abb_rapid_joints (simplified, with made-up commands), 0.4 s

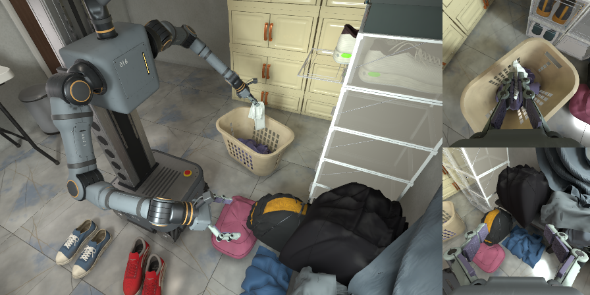R joints 8 29 95 67 -55 140, 615 -236 649, 68 53 -50, 59 -81 -5, 106. L joints -40 67 83 23 -16 64, 364 620 454, 54 30 -79, 49 -87 0, 5. Torso joints 447. Camera 801 -596 1348, -36 62 -70, 89 45 -7
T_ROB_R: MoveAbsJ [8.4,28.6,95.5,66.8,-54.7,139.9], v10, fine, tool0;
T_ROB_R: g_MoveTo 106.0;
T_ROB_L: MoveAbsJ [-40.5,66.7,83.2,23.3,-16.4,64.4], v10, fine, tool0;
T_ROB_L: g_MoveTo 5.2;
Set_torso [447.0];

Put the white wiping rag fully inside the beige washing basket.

T_ROB_R: MoveAbsJ [8.3,28.5,95.2,67.0,-54.5,139.4], v150, fine, tool0;
T_ROB_L: MoveAbsJ [-39.6,65.7,82.6,24.6,-16.5,62.0], v150, fine, tool0;
T_ROB_L: g_MoveTo 0.0;
Set_torso [404.2];
